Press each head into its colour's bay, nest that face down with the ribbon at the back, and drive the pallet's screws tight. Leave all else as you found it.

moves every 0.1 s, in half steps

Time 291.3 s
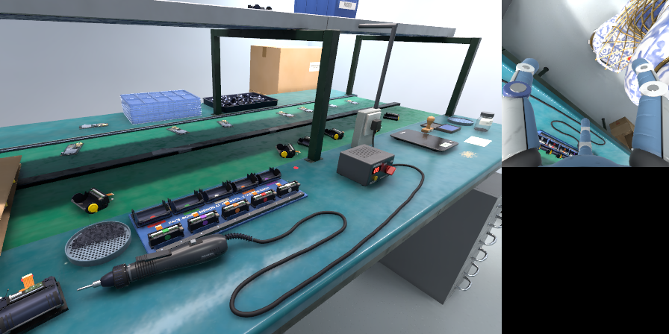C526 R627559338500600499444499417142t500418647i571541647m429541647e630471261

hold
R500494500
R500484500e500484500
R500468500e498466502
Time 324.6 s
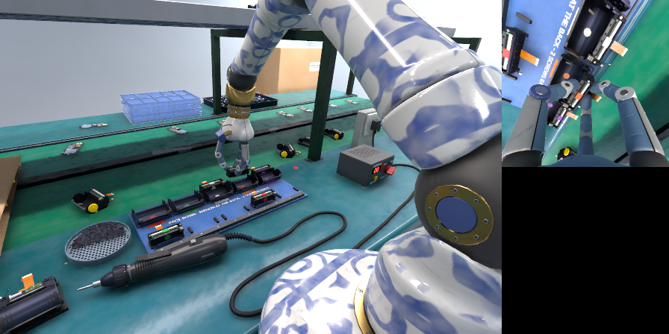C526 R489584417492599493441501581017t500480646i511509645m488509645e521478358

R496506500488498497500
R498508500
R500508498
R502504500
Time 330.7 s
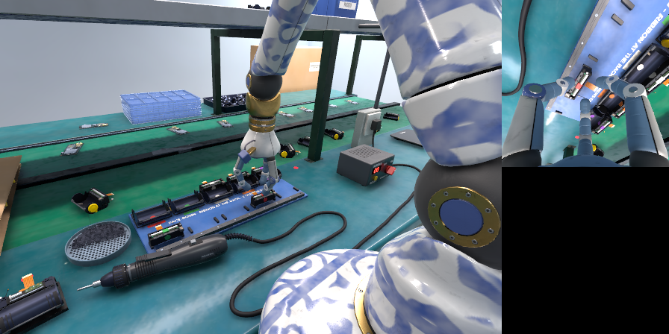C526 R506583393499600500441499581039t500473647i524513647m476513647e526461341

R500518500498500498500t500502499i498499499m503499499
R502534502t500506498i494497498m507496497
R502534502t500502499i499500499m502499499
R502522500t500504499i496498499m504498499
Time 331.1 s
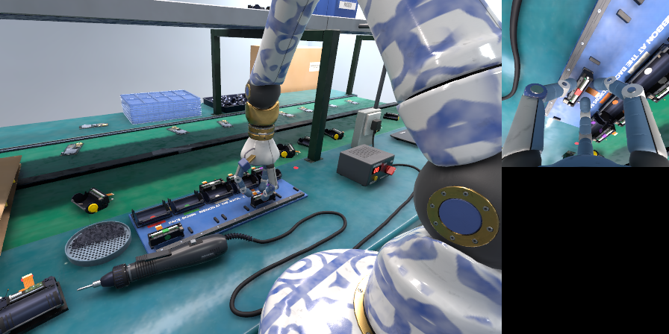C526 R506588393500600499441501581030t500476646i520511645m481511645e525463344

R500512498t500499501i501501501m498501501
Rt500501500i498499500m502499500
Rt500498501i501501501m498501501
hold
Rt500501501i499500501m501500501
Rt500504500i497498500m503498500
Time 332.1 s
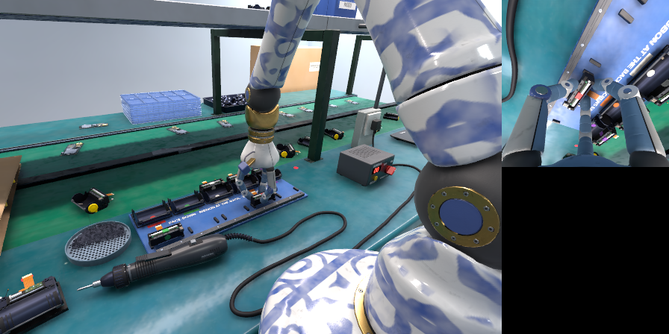C526 R506590393500600500441501581024t500480647i517510647m483510647e524464345

Rt500505498i496497498m504497498
Rt500508497i493495496m507495496
hold
Rt500508497i494495497
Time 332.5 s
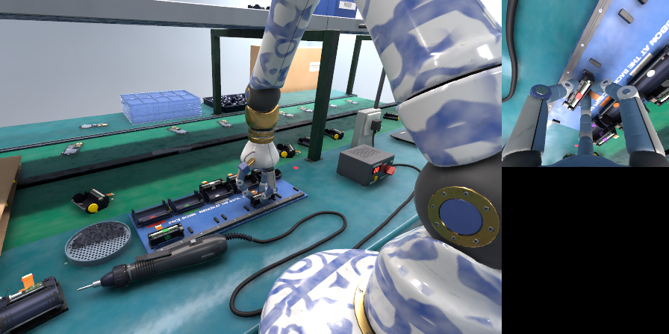C526 R506590393500600499441501581019t500480647i514509645m486509646e524464345

R500494500i496495498
R500466500i497495498m504495498
R496436500i495496497m505495497
R470432494500500502500
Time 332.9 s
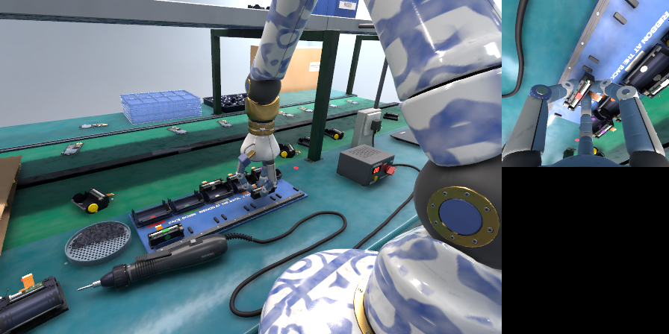C526 R505584393500600500441500581019t500481647i513509645m487509645e526461341

R439446488498500502500
R413470484496500502500
R399490483496500504500i497495499
R392500481
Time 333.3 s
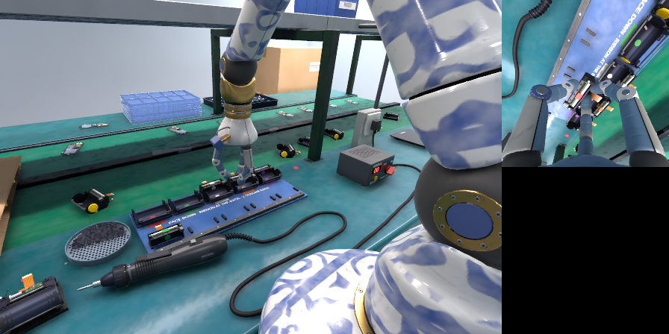C526 R489576390498600498441501581018t500481647i512510645m487509645e522460337

R392500481498500504500
R392500479496500504500
R392500481496500506500
R392500481498500506500
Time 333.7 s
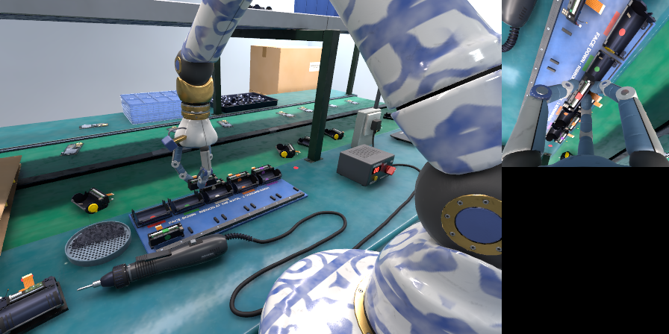C526 R466576385496600496441501581018t500481647i512509645m488509645e512466338

R392500479498500506500
R394500479
R398504481498500504500
R421520485498500504500i497494497
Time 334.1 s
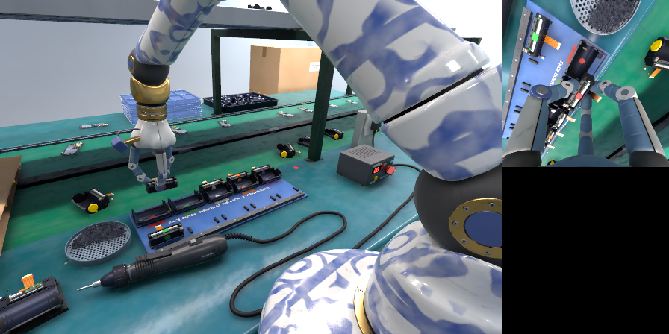C526 R447576381494600495441501581018t500481647i512509645m488509645e501474338

R447536492498500504500
R474538496i496496497
R492528499
R500514500
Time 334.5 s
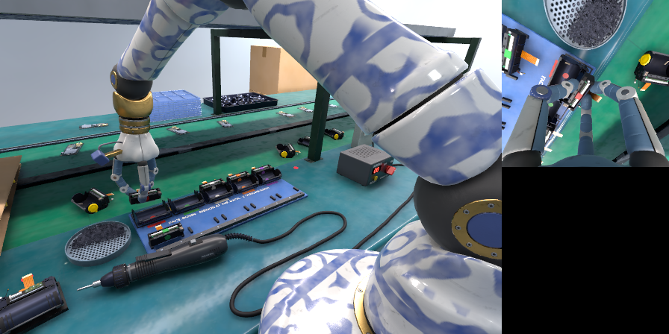C526 R437584380492599493441501581017t500481647i512509645m488509645e496480339

hold
hold
hold
R500500500
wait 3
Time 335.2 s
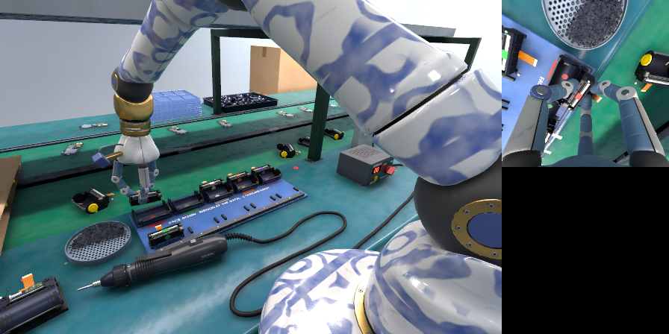C526 R437584380492599494441500581017t500481647i511509645m488509645e496480340

R502502500494498496500i498495499
R504506500487498493500
R502510502489498493500
R502508502i497496498
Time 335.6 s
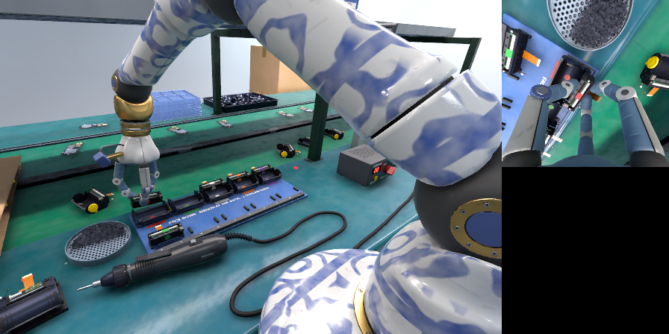C526 R437586380496599487440508580017t500481647i512509645m488509645e495484342

hold
R502502502
R502502502502500498500
R502502500504500496500
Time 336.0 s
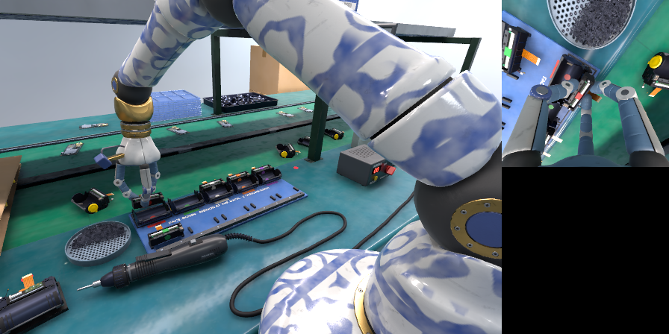C526 R438586380497599488440508580017t500481647i512509645m488509645e495485342

R500502498508500493500
R498504498507500491500
R498506498507500489500
R498508500505500492500
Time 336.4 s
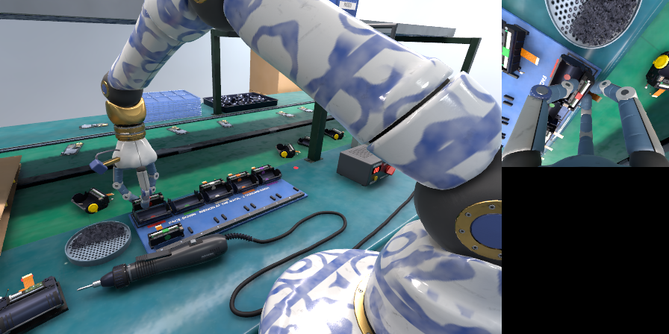C526 R437588380503600493441508580017t500481647i512509645m488509645e492486340

R498508498
R500508498
R500506500
R500504500
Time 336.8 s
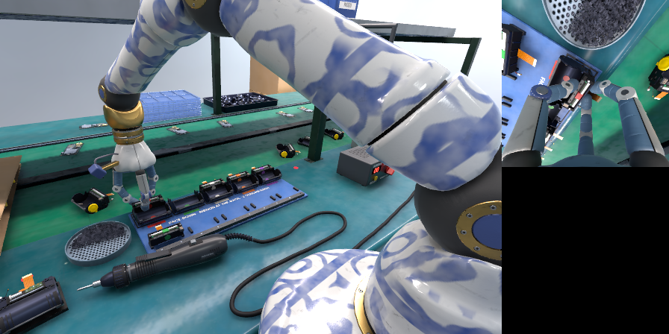C526 R437589380504600494441508580017t500481647i512509645m488509645e491487339

R500502500
hold
hold
Rt500506497i498497498m503497498
R500500500t500502499i499499499m501499499
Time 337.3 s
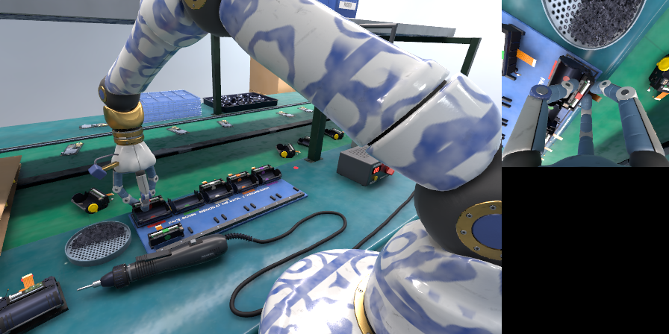C526 R437589380504600494441508580017t500480647i512510645m488509645e491487339

Rt500499500i501500500m499500500
Rt500499500i501501500m498500500
Rt500498500i502501500m498501500
Rt500498500i503501500m497501500
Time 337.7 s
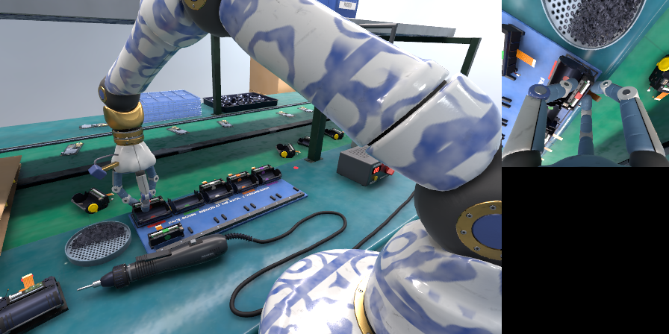C526 R437590380504600494441508580021t500478647i513511645m486510645e491487339

Rt500495500i506503501m494503501
Ri508503501m493503501
Ri507502501m493502501
Ri505501501m495501501
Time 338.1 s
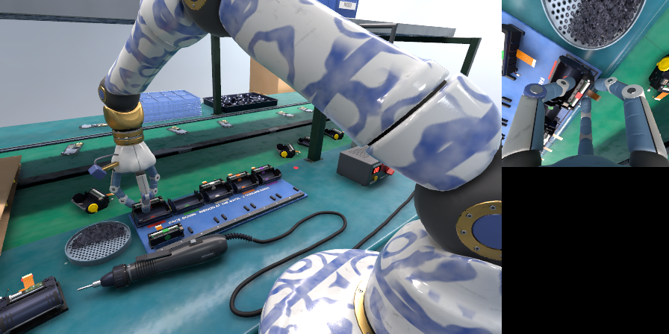C526 R437590380504600494441508580033t500474647i520513646m480513646e491487339

Ri503500501
hold
R502496498m499500500
R510478495502502502500i501500500
R517464491506502504500
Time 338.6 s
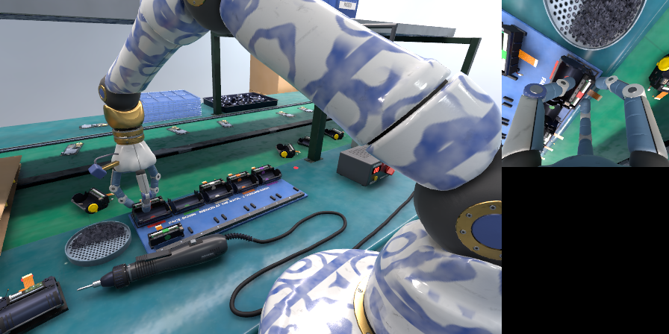C526 R438589379504600494441508580037t500473647i523513647m477513646e491485339

R525476486508500505500
R527500486508500505500
R519514491506502504500
R508518493
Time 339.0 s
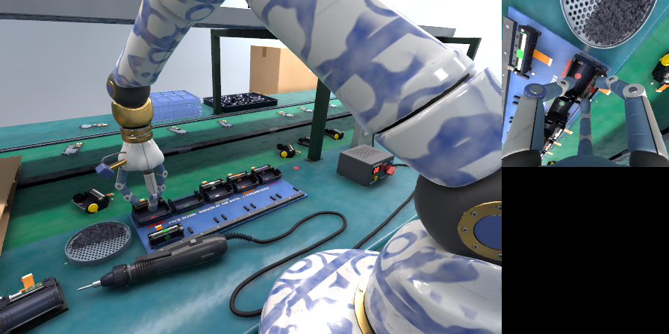C526 R443586377500600500442500581037t500473647i523513646m477513646e495477335

R504520496500500500500
R504524496
R504526496m500500501
R504526496m499499502
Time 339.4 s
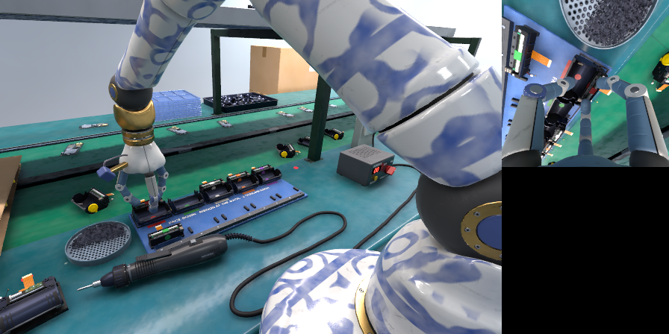C526 R443587377498600501442498581038t500473647i523514645m477514645e495477334

R504526496i500499502
hold
hold
R502504496i500498503
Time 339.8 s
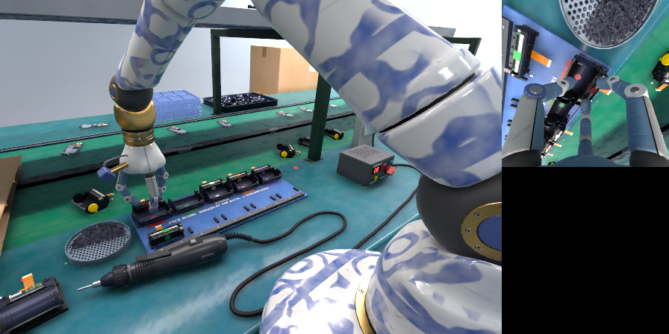C526 R443587377498600502442497581038t500473647i523515646m477514646e495477334

R503482492m499499503e499492490
R516474471
R528474446i500499500m500499500
R537488433i500500499m501500499
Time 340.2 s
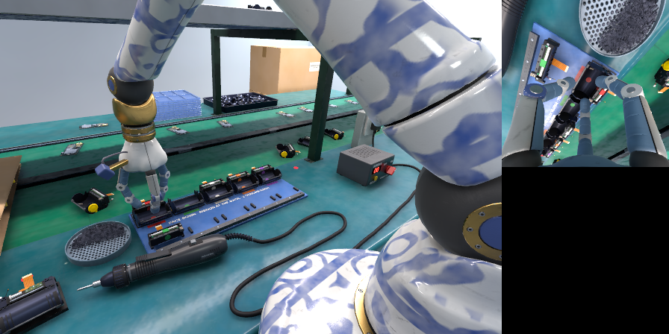C526 R447582369499600501442499581038t500473647i523513648m476513648e498471330

R537500433
R532504442i500501499
R527504452m500500499
R520504465
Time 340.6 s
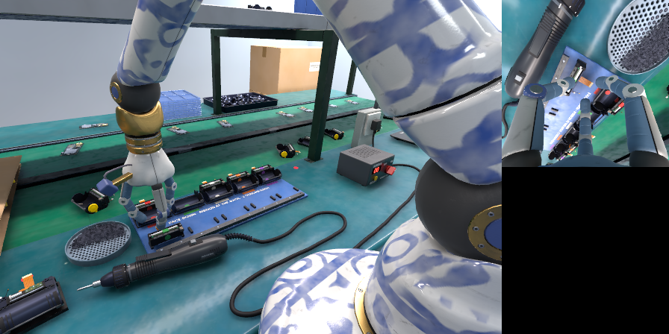C526 R454583358500600501442499581037t500473647i523513647m477513647e502465323

R512504477
R505502490
hold
hold
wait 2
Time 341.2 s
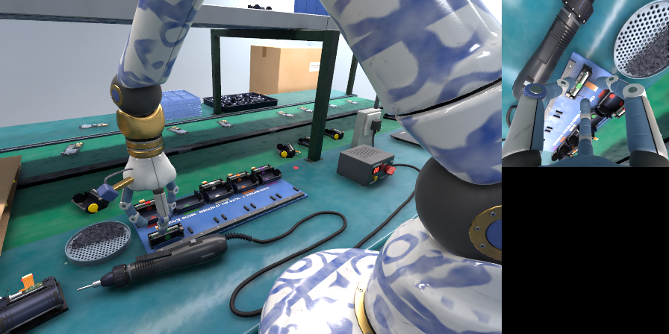C526 R455584355500600500442500581038t500473647i523513647m477513646e503464322

R500516500498498500500t500503499i498499499m501499500
R500532500t500506498i493496497m506497498
R500534500t500502500i498499500m501500500
R500524500t500504499i495497499m504498499
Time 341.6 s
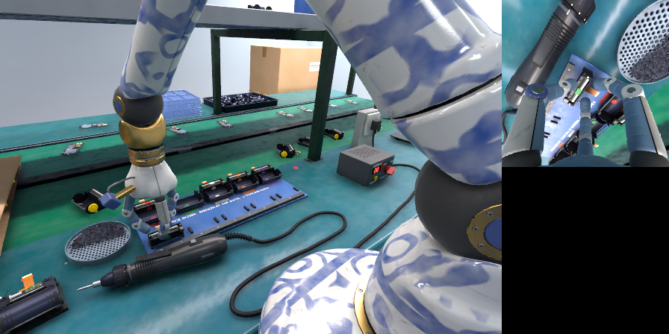C526 R455588355500600499441501581029t500478646i519511645m480512645e500466324

Rt500498501i502501501m499501501
R500504500
hold
hold
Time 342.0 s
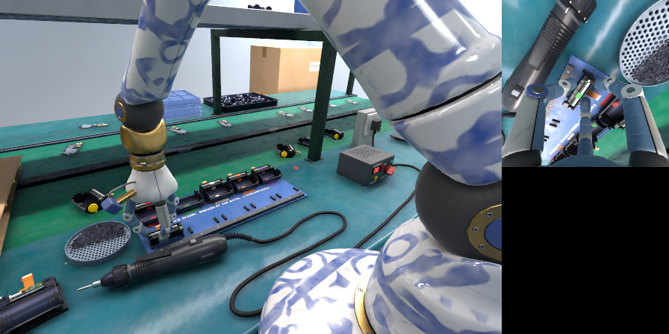C526 R455590355500600499441500581032t500476647i521512646m479512646e500467324

Rt500503500i499499500m502499500
R500502500t500505500i497498500m504498500
Rt500505500
Rt500505500i497498500m504497500
Rt500500499i499500500m504497500
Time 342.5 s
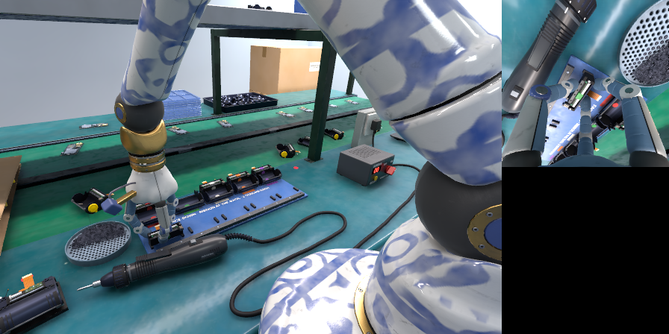C526 R455590355500600499441500581026t500480647i519511646m482511647e500467324

Rt500502499m501499499
Rt500506497i495497497m505497497
Rt500509497i492495496m506496496
Rm506495497
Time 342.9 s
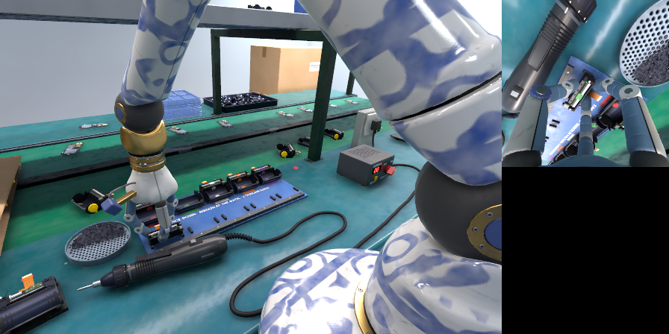C526 R455590355500600499441500581022t500481646i516510645m485511646e500467324

R500494500i496495498
R502466500
R502438506500500502500i496496498m505495497
R502436536498500502500
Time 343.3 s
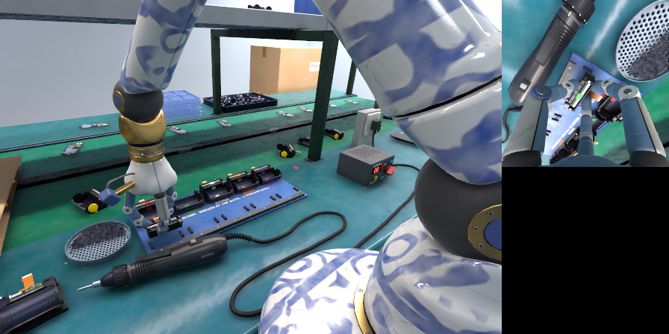C526 R455584356499600500441500581020t500481647i515510645m486510645e503464323

R501452570496500504500
R501476596494500504500
R501492604494500506500
R502498608496500506500
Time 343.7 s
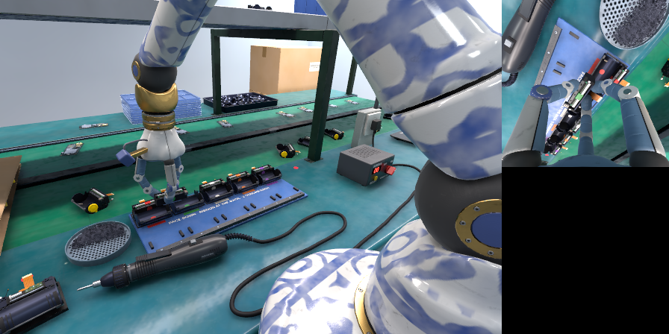C526 R455577373496600496441501581019t500481647i514510645m487510645e506466332

R501502604496500506500
R502516584498500506500
R500530560498500504500
R500534530
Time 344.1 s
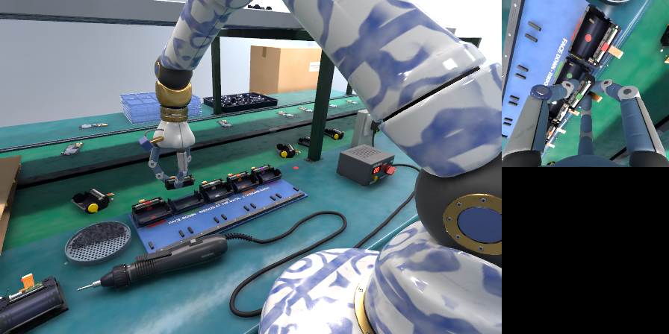C526 R454581391492599493441501581019t500481647i514510645m487510645e505475344

R501528510500500502500
R500516500
hold
hold
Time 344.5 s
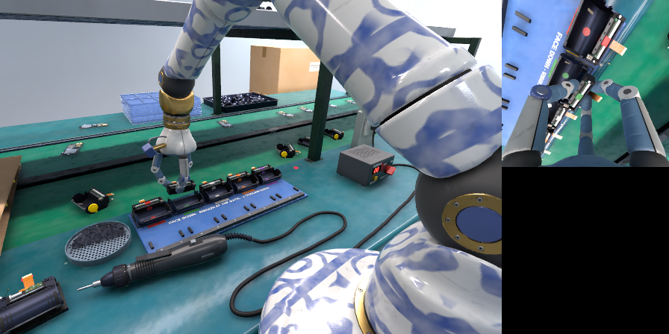C526 R454585392491599493441501581019t500481647i514510645m487510645e505477346

hold
hold
R500502496494500496500
R500504494489502493500
R500508498491502493500
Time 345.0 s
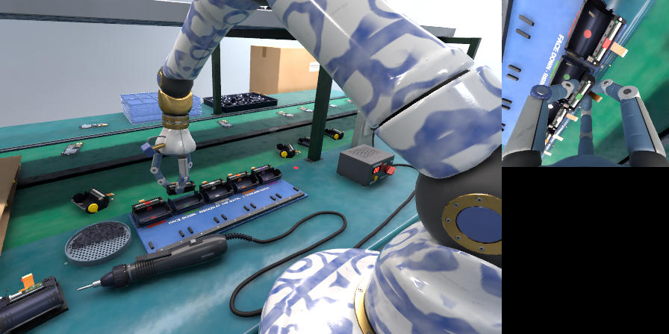C526 R454585392493599490441504581019t500481647i514510645m487510645e504479347

R500508500496500496500
R500506500
R502502500
R502502500502500498500
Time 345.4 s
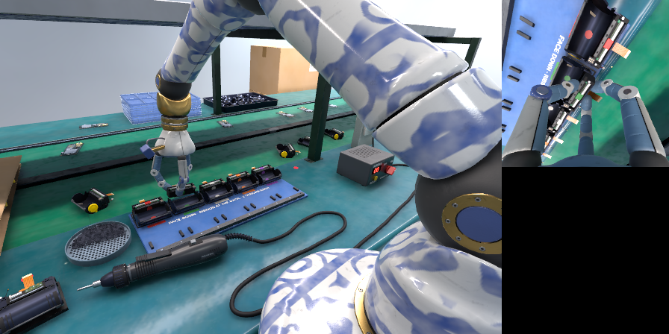C526 R454586392495599487441508581019t500481647i514510645m487510645e503481347

R502502502504500496500
R500502500506500494500
R498502498507500491500
R498504498507500489500
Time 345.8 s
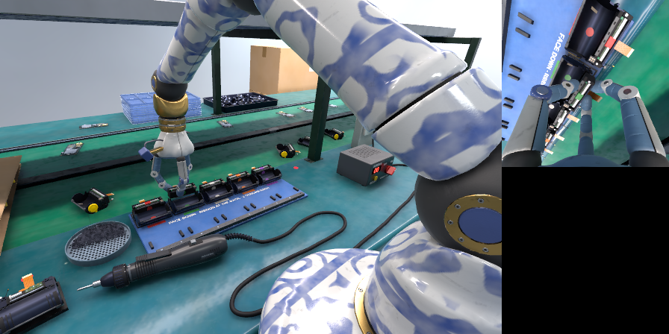C526 R455587392500600491442507581019t500481647i514510645m487510645e501481346

R498508498505500492500
R498510498
R498508500
R500506500
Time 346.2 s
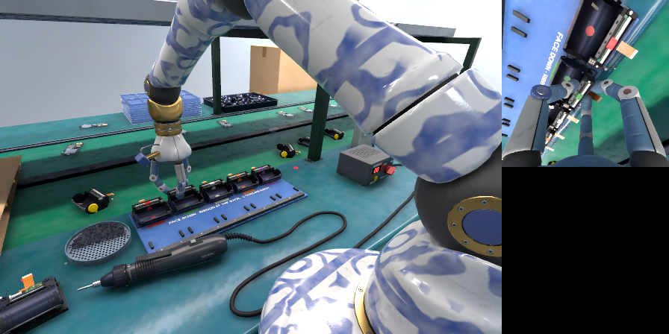C526 R454588392503600494442507581019t500481647i514510645m487510645e499482345

R500506500
hold
hold
hold
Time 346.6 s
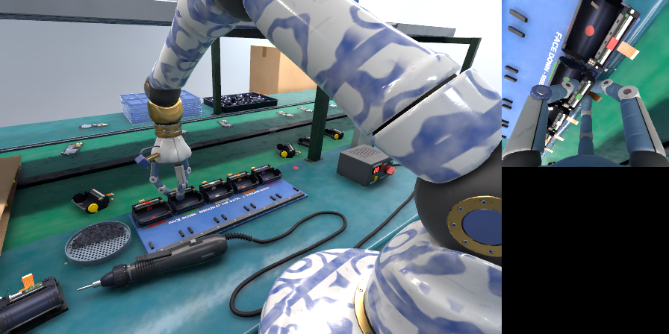C526 R454589392503600494442507581019t500481647i514510645m487510645e498483345

Rt500503499i498498499m502498499
Rt500501500i499500500m501500500
Rt500499500i501500500m499500500
Rt500498500i502501500m498501500
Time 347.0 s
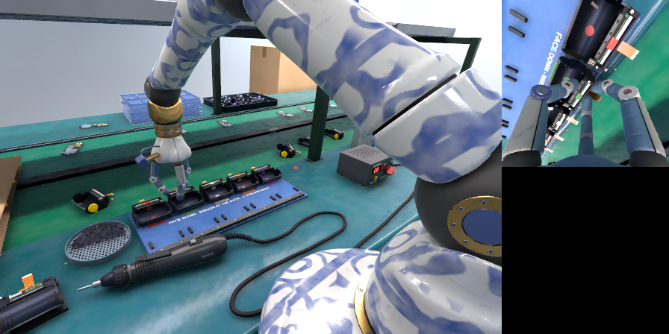C526 R454589392503600494442507581021t500480647i514511645m486511645e498483345

Ri503501500m497501500
Rt500497499i503501500m497501500
Rt500494500i506502501m494502501
Rt500495500m494502501
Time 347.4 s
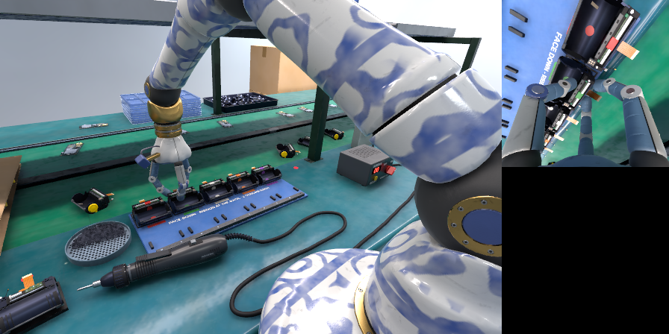C526 R454589392503600494442507581030t500475647i519512645m482512645e498483345

Ri505501501m494501501
Rm496501501
R504488498502500500500
R514468493504500502500i502501501
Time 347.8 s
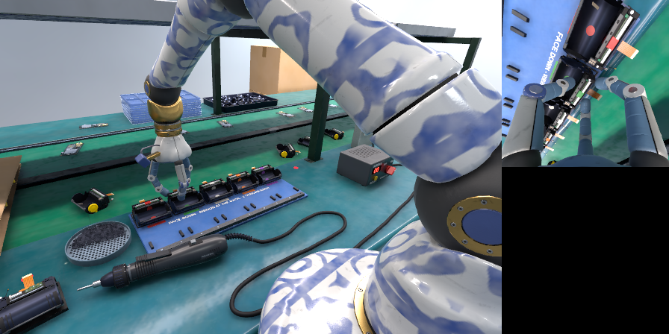C526 R455588391503600494442507581037t500473647i522513646m477513646e499482344

R521468487508500503500
R527488486510500505500
R523508488508500503500
R513518491
